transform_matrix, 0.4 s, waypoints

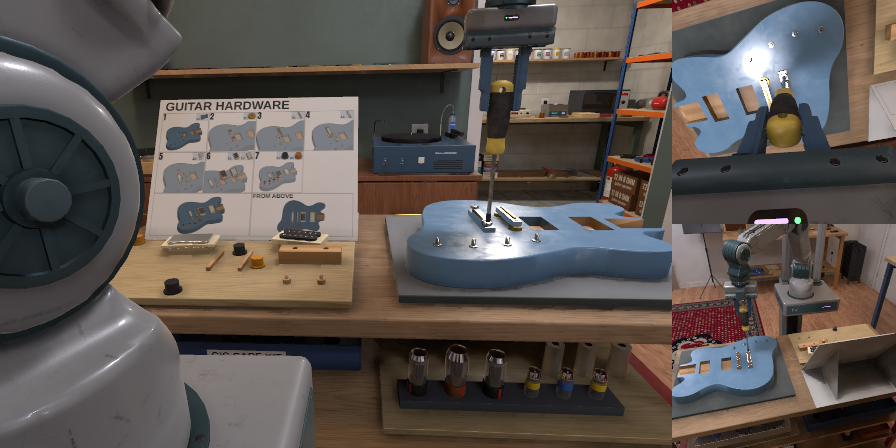R 521 -348 1116, 0 0 -100, 15 99 0, 31. Camera -96 -152 1134, 95 7 -31, 7 -100 -2
matrix: -0.989 0.150 0.001 0.521 0.150 0.989 -0.005 -0.348 -0.001 -0.005 -1.000 1.116; gripper: 0.031

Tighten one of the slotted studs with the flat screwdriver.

matrix: -0.907 -0.421 -0.005 0.521 -0.421 0.907 0.000 -0.350 0.005 0.002 -1.000 1.121; gripper: 0.022
